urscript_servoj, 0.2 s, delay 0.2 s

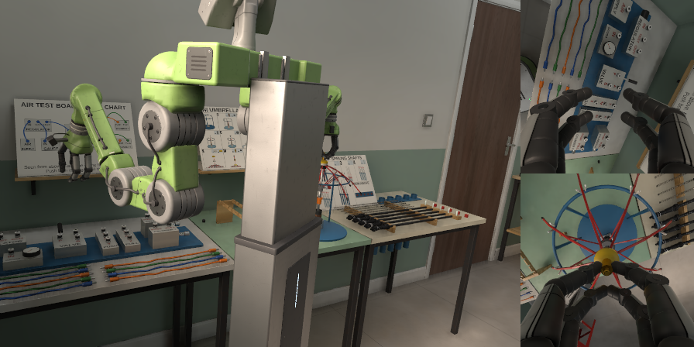R joints 91 48 54 16 105 165 153, 70 -768 350, 0 0 -100, -76 -64 0, 8, tips 19 -12 146, 18 12 146, -18 5 145, -18 -5 146. L joints -10 -6 82 62 114 156 -67, 555 113 326, 37 -7 -93, 91 -16 37, 40, tips 18 28 147, 18 -28 146, -18 -28 147, -18 28 146. Torso joints 665. Base. Camera -540 883 639, 48 -85 -22, -86 -50 7
servoj([1.5927, 0.8454, 0.9381, 0.2823, 1.8281, 2.8829, 2.6754]) # right
rq_move(238) # right
set_thumb([0.019, -0.012, 0.146]) # right
set_index([0.018, 0.012, 0.146]) # right
set_middle([-0.018, 0.005, 0.145]) # right
set_ring([-0.018, -0.005, 0.146]) # right
servoj([-0.1697, -0.1048, 1.4285, 1.0790, 1.9831, 2.7155, -1.1671]) # left
rq_move(174) # left
set_thumb([0.018, 0.028, 0.147]) # left
set_index([0.018, -0.028, 0.146]) # left
set_middle([-0.018, -0.028, 0.147]) # left
set_ring([-0.018, 0.028, 0.146]) # left
set_torso([0.665])
set_base([0.000, 0.000, 0.0000])

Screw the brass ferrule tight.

servoj([1.5941, 0.8505, 0.9314, 0.2816, 1.8310, 2.8807, 2.6706]) # right
rq_move(226) # right
set_thumb([0.019, -0.016, 0.146]) # right
set_index([0.018, 0.016, 0.146]) # right
set_middle([-0.018, 0.008, 0.145]) # right
set_ring([-0.018, -0.008, 0.145]) # right
set_base([0.000, 0.000, -0.0002])
